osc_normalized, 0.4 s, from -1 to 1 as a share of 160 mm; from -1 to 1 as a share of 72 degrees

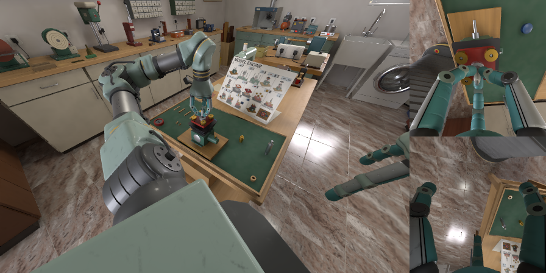R 384 -3 292, 0 0 -100, 0 100 0, 142, tips 0 -82 147, 71 41 147, -71 41 147. L 317 502 188, 0 0 -100, 72 70 0, 6, tips 0 10 147, 10 -5 147, -11 -4 147. Base. Head 59 45. Camera 68 73 534, 37 61 -71, 85 -52 0

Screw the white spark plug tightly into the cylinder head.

[0.000, 0.000, 0.000, 0.000, 0.000, 0.000, -1.00, 0.000, 0.000, 0.000, 0.000, 0.000, 0.000, 0.000, 0.000, 0.000, -0.001, -0.006, 0.000, 0.000, -0.003, -0.643, 1.00, 0.000, 0.000, 0.000, 0.000, 0.000, 0.000, 0.004, -0.007, 0.000, 0.000, 0.000, 0.000, 0.000, 0.000]
